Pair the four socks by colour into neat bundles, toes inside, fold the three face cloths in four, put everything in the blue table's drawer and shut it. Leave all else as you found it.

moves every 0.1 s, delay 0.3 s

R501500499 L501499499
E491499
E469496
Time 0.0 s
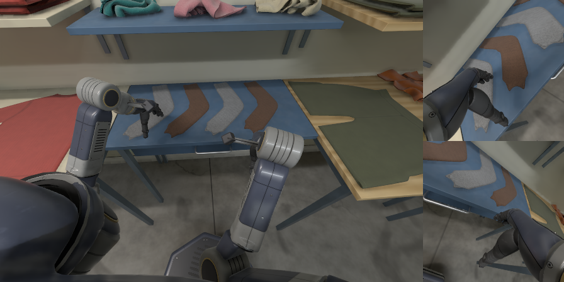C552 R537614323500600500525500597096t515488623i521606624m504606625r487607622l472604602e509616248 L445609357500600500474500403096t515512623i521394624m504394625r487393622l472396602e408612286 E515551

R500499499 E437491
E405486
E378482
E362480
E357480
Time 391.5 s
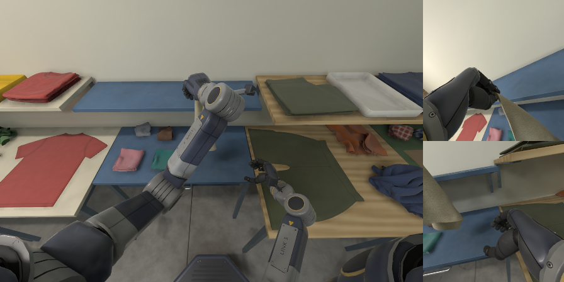C548 R540642334438566542545485588049t515515624i521579625m504579625r488580622l472582609e522628224 L490579373475582551536557426000t514457623i522448626m504458622r487453621l472451609e467610297 E500548

R488499501501509509500e468476506 L505503502501486500500
R487499501501509509500e469474507 L505503502501486500500
R487499501501509509500e471472508 L505503502500486500500
R488499501502508508500e475473508 L504502501500487500500
R489498501502507506500e482478504 L504501500500489500500
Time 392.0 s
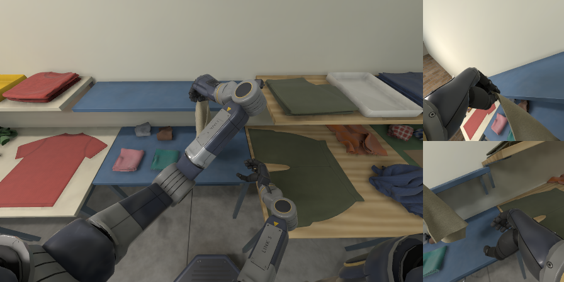C548 R533642336435554554561493579049t515515624i521579625m504579625r488580622l472582609e504616227 L493582375461582542555558439000t514457623i522448626m504458622r487453621l472451609e475602299 E500548

R492499501501506505500 L503501500500492499500
R495499500501504503500 L502500500500495499500
L501500499500497500500
hold
hold
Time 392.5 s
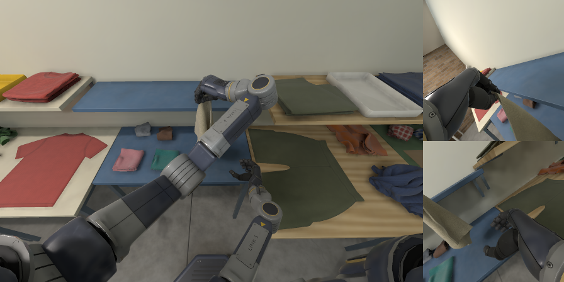C548 R528641338437545563571499571049t515515624i521579625m504579625r488580622l472582609e493604229 L494583375454582534566557451000t514457623i522448626m504458622r487453621l472451609e483594301 E500548

hold
hold
hold
hold
hold
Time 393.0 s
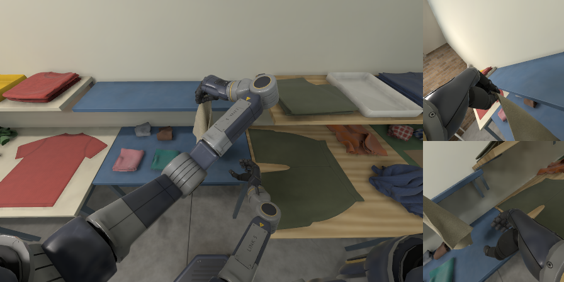C548 R527641338438544565572500570049t515515624i521579625m504579625r488580622l472582609e492603228 L495583376453582533567557453000t514457623i522448626m504458623r487453621l472451609e484592301 E500548

hold
R499500499
hold
hold
hold
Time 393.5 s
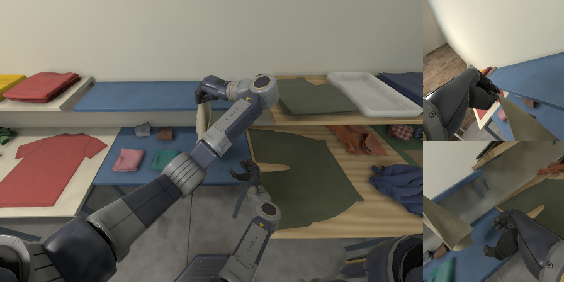C548 R527641338438544565572500570049t515515624i521579625m504579625r488580622l472582609e492603228 L495583376453582533567557453000t514457623i522448626m504458623r487453621l472451609e484592301 E500548

hold
hold
hold
hold
hold
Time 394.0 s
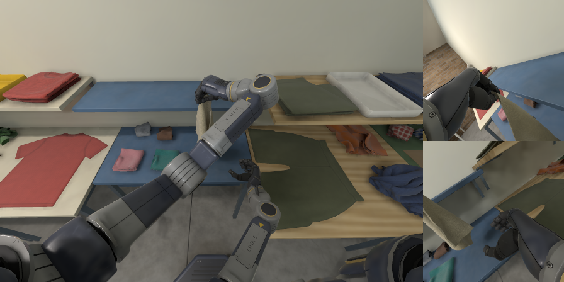C548 R527641338438544565572500570049t515515624i521579625m504579625r488580622l472582609e492603228 L495583376453582533567557453000t514457623i522448626m504458623r487453621l472451609e484592301 E500548

hold
hold
hold
hold
hold
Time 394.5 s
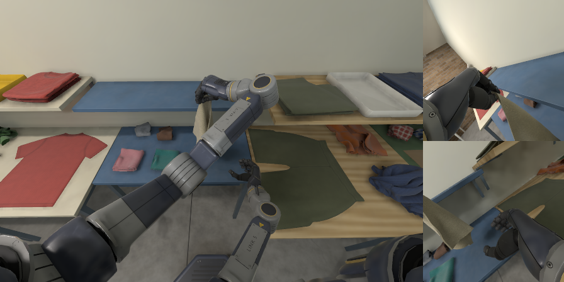C548 R527641338438544565572500570049t515515624i521579625m504579625r488580622l472582609e492603228 L495583376453582533567557453000t514457623i522448626m504458623r487453621l472451609e484592301 E500548

hold
hold
hold
hold
hold
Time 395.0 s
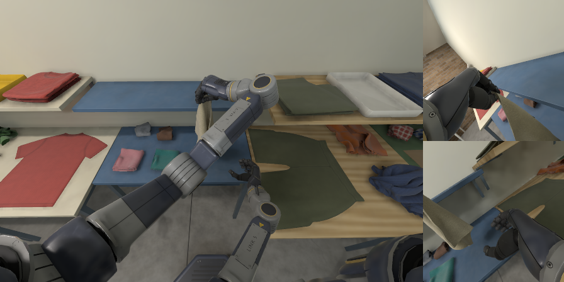C548 R527641338438544565572500570049t515515624i521579625m504579625r488580622l472582609e492603228 L495583376453582533567557453000t514457623i522448626m504458623r487453621l472451609e484592301 E500548

hold
hold
hold
hold
hold
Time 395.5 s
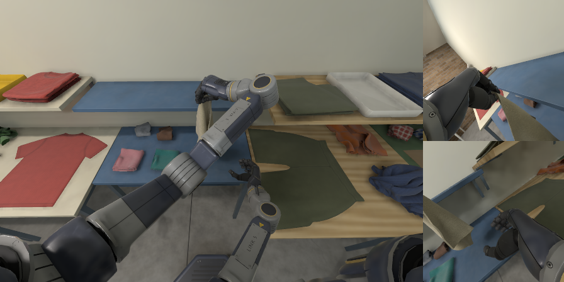C548 R527641338438544565572500570049t515515624i521579625m504579625r488580622l472582609e492603228 L495583376453582533567557453000t514457623i522448626m504458623r487453621l472451609e484592301 E500548

hold
hold
hold
hold
hold
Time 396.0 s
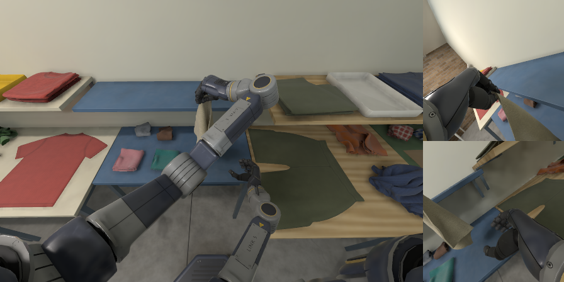C548 R527641338438544565572500570049t515515624i521579625m504579625r488580622l472582609e492603228 L495583376453582533567557453000t514457623i522448626m504458623r487453621l472451609e484592301 E500548

hold
hold
hold
hold
hold
hold
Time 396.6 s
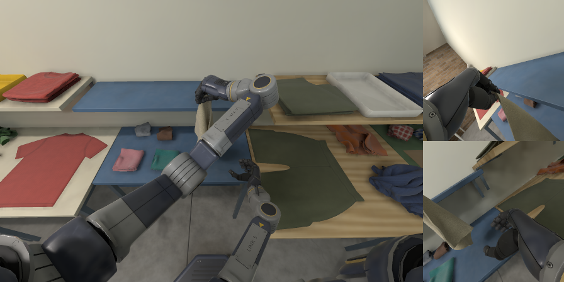C548 R527641338438544565572500570049t515515624i521579625m504579625r488580622l472582609e492603228 L495583376453582533567557453000t514457623i522448626m504458623r487453621l472451609e484592301 E500548

hold
hold
hold
hold
hold
hold
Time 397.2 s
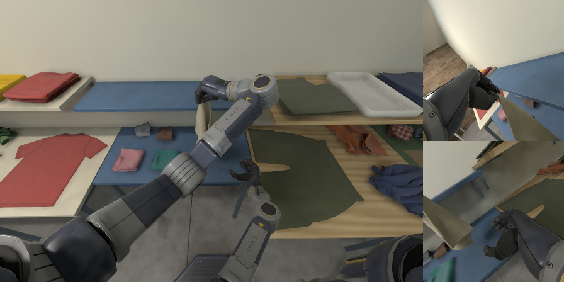C548 R527641338438544565572500570049t515515624i521579625m504579625r488580622l472582609e492603228 L495583376453582533567557453000t514457623i522448626m504458623r487453621l472451609e484592301 E500548

hold
hold
hold
hold
hold
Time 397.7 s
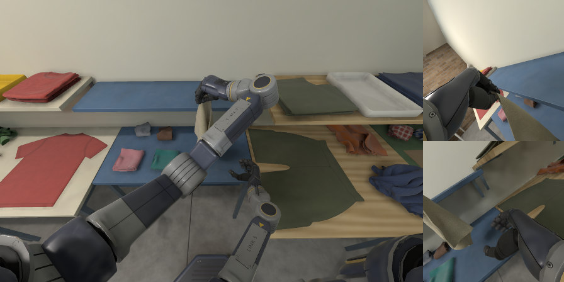C548 R527641338438544565572500570049t515515624i521579625m504579625r488580622l472582609e492603228 L495583376453582533567557453000t514457623i522448626m504458623r487453621l472451609e484592301 E500548

hold
hold
hold
hold
hold
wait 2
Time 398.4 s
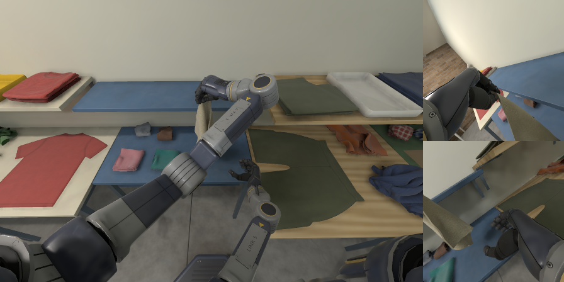C548 R527641338438544565572500570049t515515624i521579625m504579625r488580622l472582609e492603228 L495583376453582533567557453000t514457623i522448626m504458623r487453621l472451609e484592301 E500548

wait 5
L499499499500499500500
L500499499500498500500
L500499499500496500500
L500499499500494500500
L500499499500493500500
L500499499500492500500
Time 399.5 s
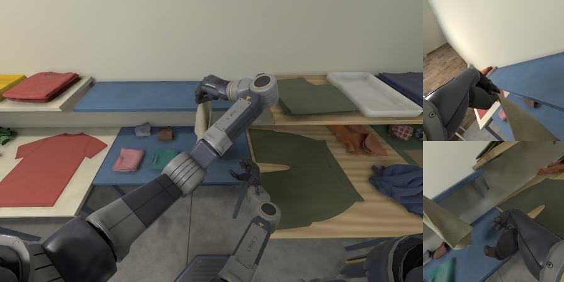C548 R527641338438544565572500570049t515515624i521579625m504579625r488580622l472582609e492603228 L495583376452582532568557454000t514457623i522448626m504458623r487453621l472451609e484592301 E500548

L500499499500492500500
L500499499500492499500
L499499499500492499500
L500499499500493500500
L500499499500496500500
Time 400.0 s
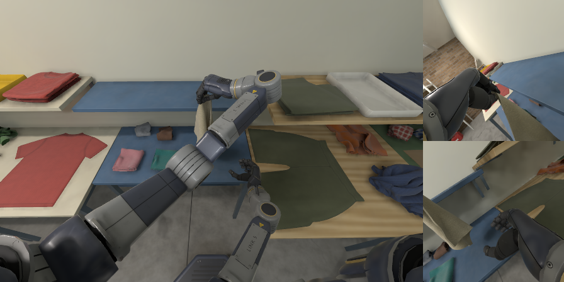C548 R527641338438544565572500570049t515515624i521579625m504579625r488580622l472582609e492603228 L495583376448582525573557463000t514457623i523448626m504458623r487453621l472451609e488584302 E500548

L499499498500498500500
L499499498
L499499498501499500500
hold
L500499499500500500500
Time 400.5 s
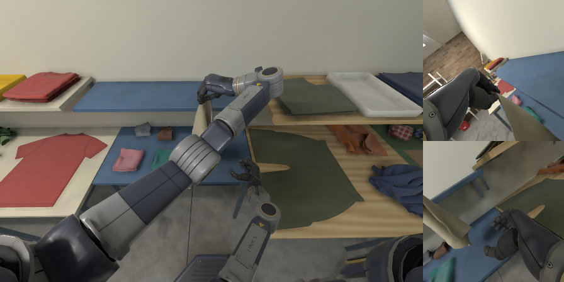C548 R527641338438544565572500570049t515515624i521579625m504579625r488580622l472582609e492603228 L494583376446582519577557471000t514457623i523448626m504458623r487453621l472451609e491576302 E500548

hold
L499499498
hold
hold
hold
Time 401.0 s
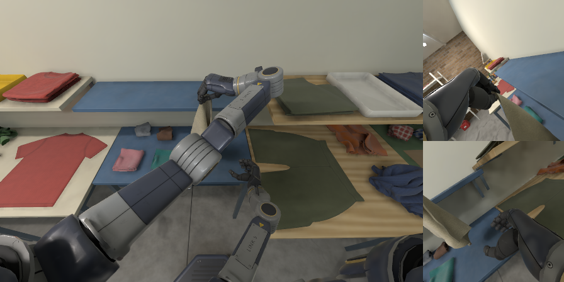C548 R527641338438544565572500570049t515515624i521579625m504579625r488580622l472582609e492603228 L495583376446582519577557472000t514457623i523448626m504458623r487453621l472451609e492575302 E500548

hold
hold
hold
hold
R501500497
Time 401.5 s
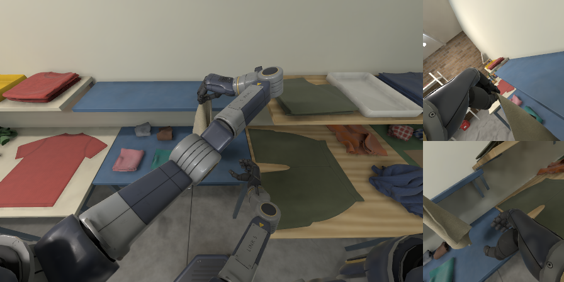C548 R527641338438544565572500570049t515515624i521579625m504579625r488580622l472582609e492603228 L494583376446582519577557472000t514457623i523448626m504458623r487453621l472451609e492576302 E500548

R503502496501498498500
R506503495502497495500
R508504493503497494500e509511495
R511504492504496493500e511512495
R513503492505495491500e515515494
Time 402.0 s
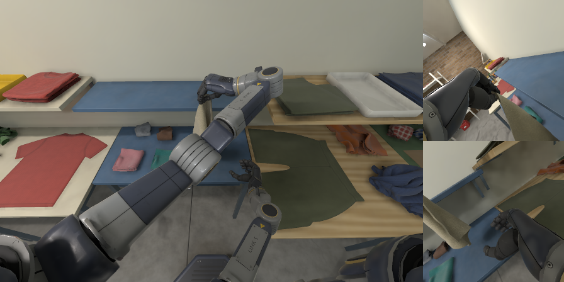C548 R528641337438544564572499570049t515515624i521579625m504579625r488580622l472582609e493604227 L494583376446582519577557472000t514457623i523448626m504458623r487453621l472451609e492576302 E500548

R517501492506495489500
R521498492508494487500
R525494494510494486500
R528489496512494484500e529523495
R530482498514494482500e533524495
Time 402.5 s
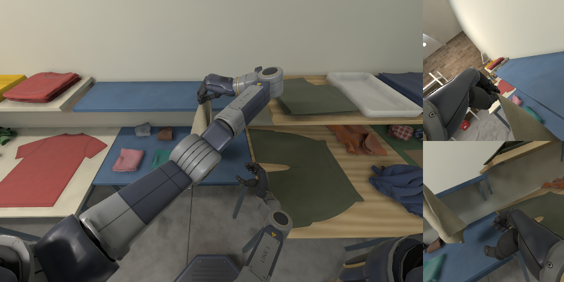C548 R535644334440549563564481575049t515515624i521579625m504579625r488580622l472582609e500612224 L494583376446582519577557472000t514457623i523448626m504458623r487453621l472451609e492576302 E500548

R524477504515495484500e535522496
R504477516513497492500e535518494
R483479525509498498500e535515493
R471480527507498501500e535514495
R465479526507497503500e536513499
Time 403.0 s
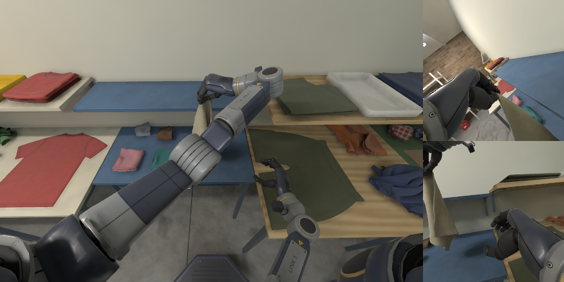C548 R550636333448551569544447572049t515515624i521579625m504579625r488580622l472582609e517624221 L494583376446582519577557472000t514457623i523448626m504458623r487453621l472451609e491576302 E500548

R459479523507497505500e537512504
R454479519506496506500e536511508
R449479515504496506500e534510514
R445480511503496506500e531509519
R441482505502495507500e528508523
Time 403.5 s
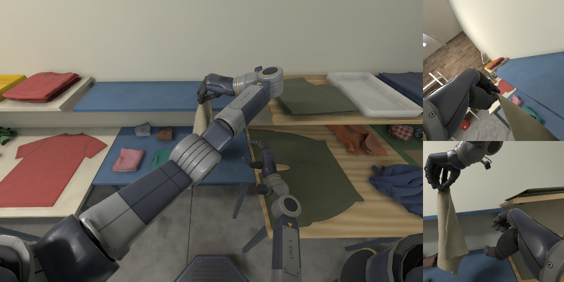C548 R535624348443539573542437566050t515514624i521579625m504579625r488580622l472582609e537631219 L494583376446582519577557472000t514457623i523448626m504458623r487453621l472451609e492576302 E500548

R438484499501495507500e524506527
R437484493500495506500
R439489488498495506500
R463500493494502509500
R492513501489510512500
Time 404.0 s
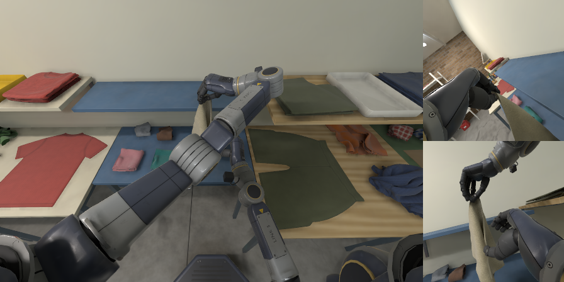C548 R503614353433527569544439567050t515514624i521579625m504579625r488580622l472582609e553636230 L494583376446582519577557472000t514457623i523448626m504458623r487453621l472451609e492576302 E500548

R507519503487514513500
R511521501487516512500
R511521499488516511500e498500510
R510522496489515509500
R509521492490515508500
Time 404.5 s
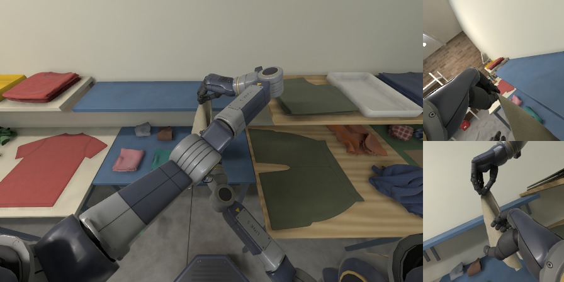C548 R489616351434524571560459569050t515514624i521579625m504579625r488580622l472582609e557637242 L494583376446582519577557472000t514457623i523448626m504458623r487453621l472451609e492576301 E500548

R510519491491515507500
R509516490492514506500
R509515489493513505500
R508513488495512504500
R507512487495510504500
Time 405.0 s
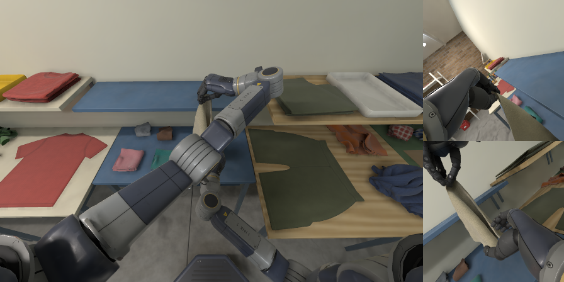C548 R495627350450529582582483555050t515514624i521579625m504579625r488580622l472582609e556637246 L494583376446582519577557472000t514457623i523448626m504458623r487453621l472451609e492576302 E500548

R506510488496509503500
R506508489497508502500
R505506491497507501500
R503504493498505501500
R502503494499504501500
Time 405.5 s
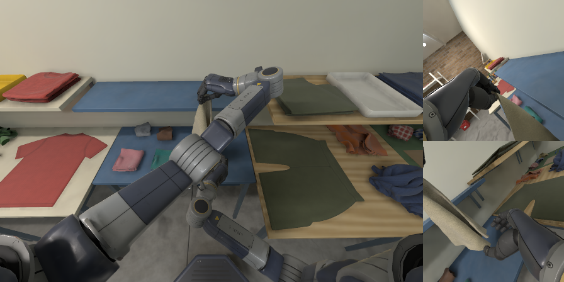C548 R501636343468535588594497535050t515514624i521579625m504579625r488580622l472582609e555637249 L494583376446582519577557472000t514457623i523448626m504458623r487453621l472451609e492576302 E500548

hold
R500500498
hold
hold
hold
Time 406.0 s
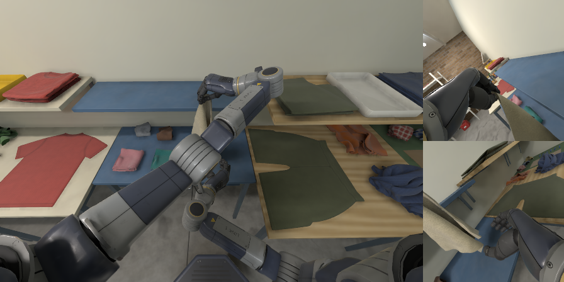C548 R503638340476537590596500526050t515514624i521579625m504579625r488580622l472582609e554636251 L494583376446582519577557472000t514457623i523448626m504458623r487453621l472451609e492576302 E500548

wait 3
R498500503500501500500t500502500i500499500m500498500r500495500l500495500
R495500507500502500500t501511499i500495500m500497500
R493499515500503500500t500504500i500497500m500497500r500497500l500497500e489497519
R492500521499503499500t500510499i500495500m500497500r500499500l500499500
R493501524499503499500t501521495i499488498m500493498
R497501525500503500500t500503500i500498500m500498500
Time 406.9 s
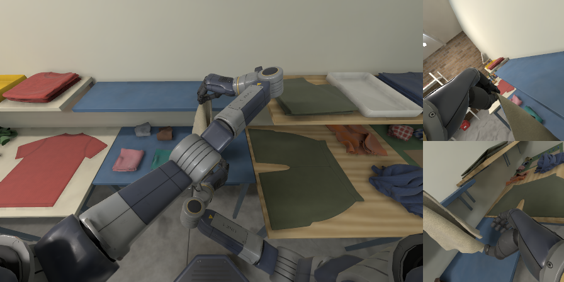C548 R502638343477537590597500524042t515520624i521577625m504577625r488576622l472577609e553636254 L494583376446582519577557472000t514457623i523448626m504458623r487453621l472451609e492576302 E500548

R499501525500503500500t500492501i500502500
R500501523500502500500
R501500517500501500500
R501500510500501500500
R500499504
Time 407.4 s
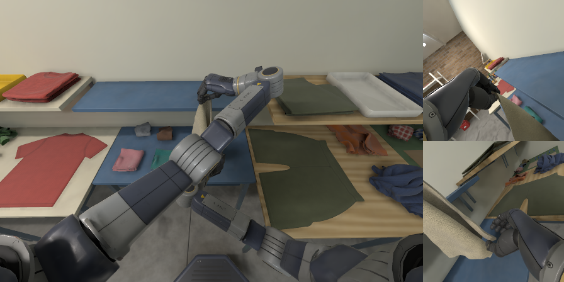C548 R500639357483538591598500518033t515525624i521573625m504574625r488575622l472577609e547633265 L494583376446582519577557472000t514457623i523448626m504458623r487453621l472451609e492576301 E500548

hold
R500499499
R500500499
hold
hold
hold
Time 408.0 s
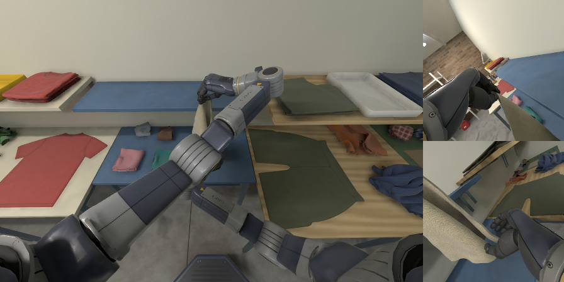C548 R500639361484538591598500517039t515520624i521574625m504574625r488575622l472577609e545631269 L494583375446582519577557472000t514457623i523448626m504458623r487453621l472451609e492576301 E500548

Rm500499500r500499500l500499500
Rt500504500i500496500m500495500r500495500l500495500
Rr500495500l500495500
Rm500495500r500495500l500495500
Rt500503500i500496500m500495500r500495500l500495500
Rt500503500m500495500r500495500l500495500
Ri500497500m500495500r500495500l500495500
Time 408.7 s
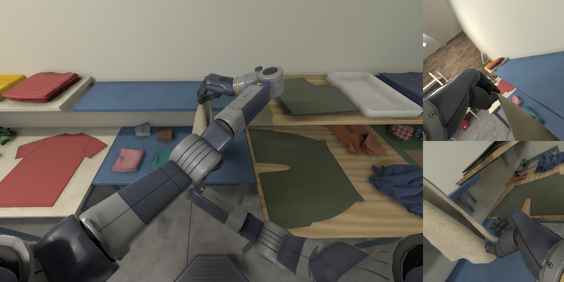C548 R500640361484538591598500517032t515523624i521571625m504570625r488571622l472572609e545631269 L494583376446582519577557472000t514457623i523448626m504458623r487453621l472451609e492576301 E500548

Rt500503500i500497500m500495500r500494500l500495500
Rt500503500i500497500m500495500r500495500l500495500
Rt500503500i500497500m500495500r500494500l500495500
Rt499503500i500496500m500495500r500494500l500495500
Rt499504500m500495500r500494500l501495500
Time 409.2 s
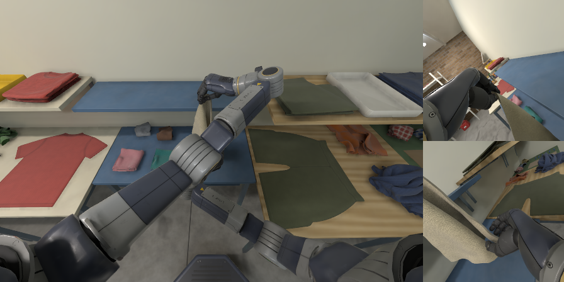C548 R500640361484538591598500517022t515527624i521566625m504562625r488563622l472565609e545631269 L494583376446582519577557472000t514457623i523448626m504458623r487453621l472451609e492576301 E500548

Rt500504500i500496500m500495500r500494500l501495500
Rt500504501i500496501m500495500r500494500l500495500
Rt500504500i500496500m500495499l500495500
Rt500505500i500495500m500495500r500496499l500495500
Rt500506500i500494500m500495500r500495499l500495500
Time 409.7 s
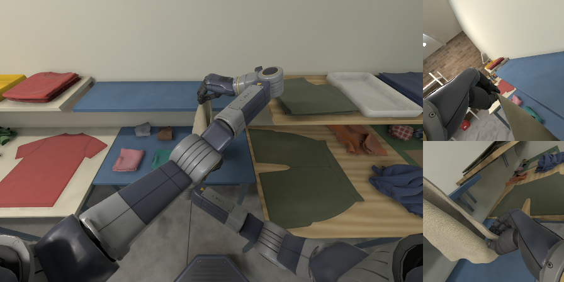C548 R500640361484538591598500517011t515532624i521561625m504554626r488554622l473557609e545631269 L494583376446582519577557472000t514457623i523448626m504458623r487453621l472451609e492576301 E500548

Rt500505500m500496500r500496500l500496500
Rt500506500i500494500l500497500
Rt500509499i500493499
Rt500504499i500492498
Rt502521493i499488496m501493497
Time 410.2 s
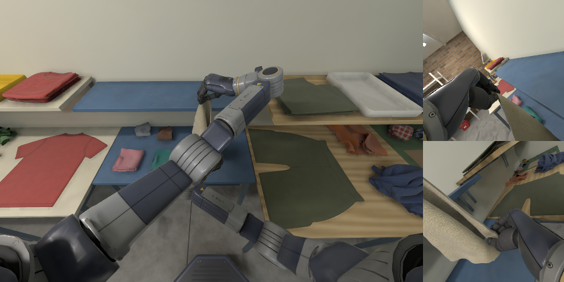C548 R500640361484538591598500517002t515535625i521555626m504550626r488548621l472550609e545631269 L494583376446582519577557472000t514457623i523448626m504458623r487453621l472451609e492576301 E500548

Rt504535484i498481492m501488494
Rt506545476i497477489m502485492
hold
Rm504487492
R500500499
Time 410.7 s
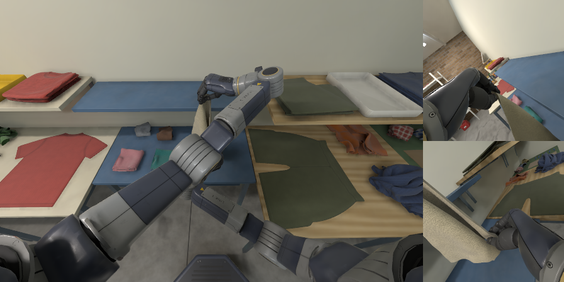C548 R500640361484538591598500517000t514536626i520551626m501549627r488547622l472549609e545631269 L494583376446582519577557472000t514457623i523448626m504458623r487453621l472451609e492576301 E500548

R501500499t506544476m503486492
hold
R501499499
R501499500
hold
R501500499501500500500
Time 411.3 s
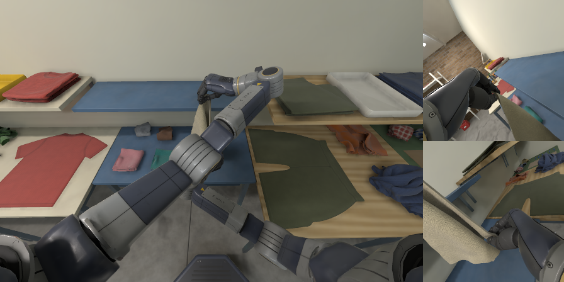C548 R501640361484538591598500517000t514537626i521551626m503550627r488547622l472549609e545632269 L494583376446582519577557472000t514457623i523448626m504458623r487453621l472451609e492576301 E500548

hold
R500499499
hold
hold
hold
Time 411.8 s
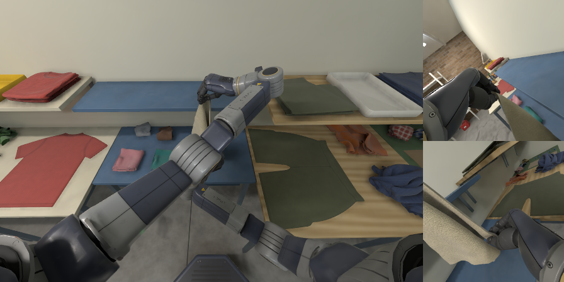C548 R501640362484537591598500517000t515537626i521551626m503550627r488547622l472549609e546632268 L494583375446582519577557472000t514457623i523448626m504458623r487453621l472451609e492576301 E500548

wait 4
R502499499499499499500 L498500498500501500500
R504498498499497497500 L496501497500503500500e497514499
R507497497498495494500 L493502495499505499500e491524498
R510496496497494492500 L490504494499508499500e487531498
R512496497496492490500 L488505493499510499500e486535494
R513495497495491489500 L487506491498511499500e488536489
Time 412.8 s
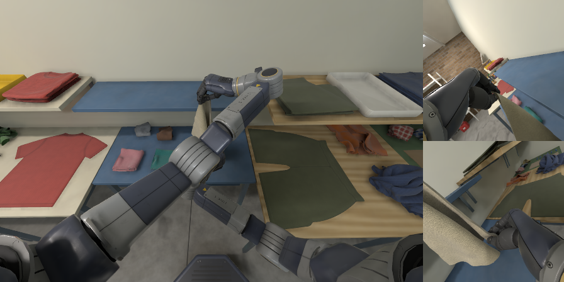C548 R502640362483538591598499519000t515537626i521551626m503550627r488547622l472549609e547632267 L494583375446582520577557471000t514457623i523448626m504458623r487453621l472451609e491579301 E500548

R514494496495490488500 L487507491498512499500e489534488
R514493496496490488500 L488507492499512499500e490530487
R514493497496491489500 L488507492499511499500e489527487
R514493497496491489500 L488508492499511499500
R513493497496490488500 L488508492498512499500
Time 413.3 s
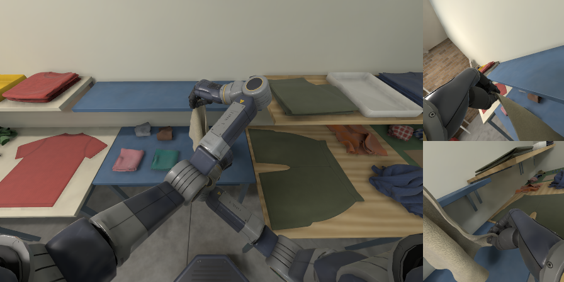C548 R509638360477550584592482536000t515537626i521551626m503550627r488547622l472549609e553635259 L488587372454584528570554454000t514457623i523448626m504458623r487453621l472451609e484598297 E500548

R512492497495490487500 L488508492498512499500
R511491497495491488500 L489509491499512499500
R511491497496491488500 L489510491499512499500
R511490497496491488500 L490510492498512499500
R510490497495490489500 L491510492498512499500
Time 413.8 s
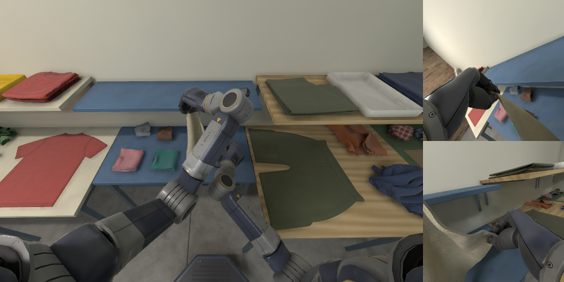C548 R516634359475562574577467554000t515537625i521551626m503550627r488547622l472549609e556637249 L482591369463586535559551437000t514457623i523448626m504458623r487453621l472451609e476612290 E500548

R509490498495490489500 L492511491498512499500
R509489498495491488500 L492512491499512499500
R508488498495490488500 L492513491499512499500
R507488498495490488500 L493513491498512498500
R507488498496490488500 L494512491498512498500
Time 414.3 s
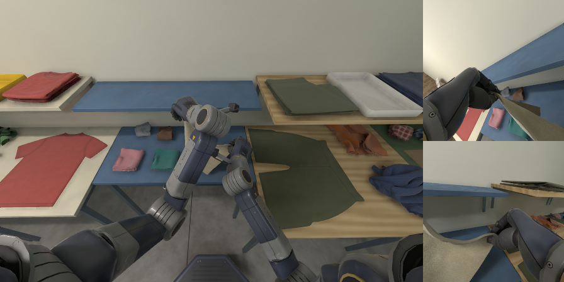C548 R523629357478574563558458570000t515538625i521551626m503550627r488547622l472549609e556637245 L478597365473588540543548423000t514456623i523448626m504458623r487453621l472451609e468622283 E500548

R507488498496491488500 L494513492499512499500
R506488498495491488500 L494514492499512499500
R505488498495491488500 L495514491498512499500
R505487498495490488500 L496513491498512499500
R505487498495490488500 L496513491499512498500
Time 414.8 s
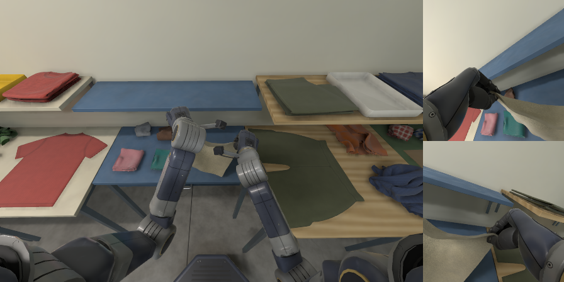C548 R527623357485583553533454582000t515538625i521551626m503549627r488547622l472549609e557637249 L475605361485589542525545414000t514456623i523448626m504458623r487453621l472451609e460629273 E500548

R504488499496491490500 L497512492499510498500
R503490499496493491500 L497511493499509499500
R502493498497495493500 L498507495499507499500
R501495498498497496500 L499504496499504500500
L499502497
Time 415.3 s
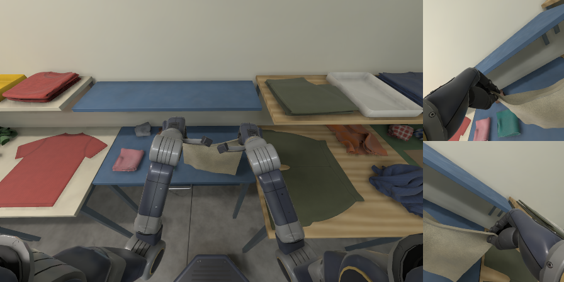C548 R530617356495590543508457590000t516538625i521551626m503549627r488547622l472549609e560635259 L473613357497591542507542409000t514456623i523448626m504458623r487453621l472451609e454634263 E500548

hold
hold
L500499499
hold
hold
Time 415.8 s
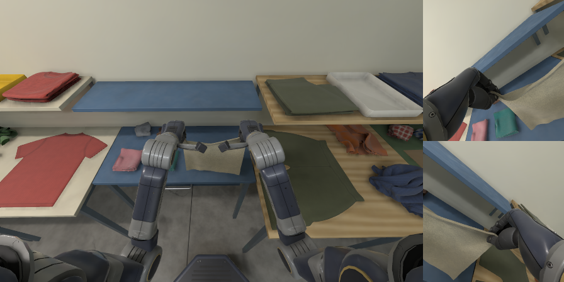C548 R531615355500592540500460592000t516538625i521551626m503549627r488547622l472549609e561633263 L472615355500591541500541409000t514456623i523448626m504458623r487453621l472451609e453635260 E500548

hold
hold
hold
hold
hold
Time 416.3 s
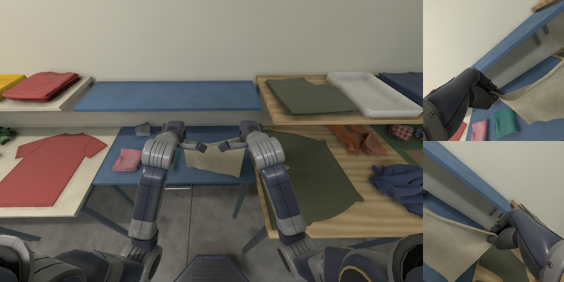C548 R531615356500592540500460592000t516538625i521551626m503549627r488547622l472549609e561634263 L472615355500591540501540409000t514456623i523448626m504458623r487453621l472451609e453635260 E500548

hold
hold
hold
hold
hold
